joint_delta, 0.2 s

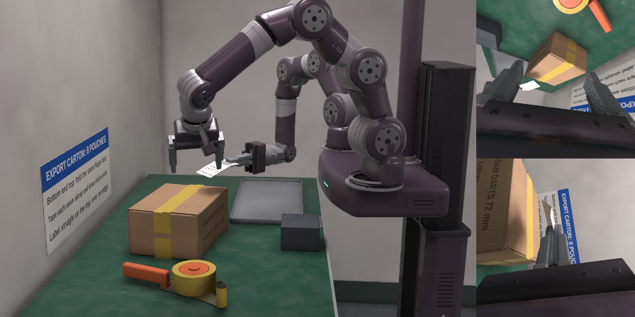R joints 59 34 56 87 -97 -90 91, 388 -301 217, 79 62 -1, 0 2 100, 0. L joints 12 17 20 91 -142 -62 67, 468 153 325, 5 -54 -84, 99 16 -4, 94. Torso joints 732. Base. Camera 382 1504 658, -1 -97 -23, -100 1 0

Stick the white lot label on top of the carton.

R456529463456469495548499 L413533496472493525526500 B500500500
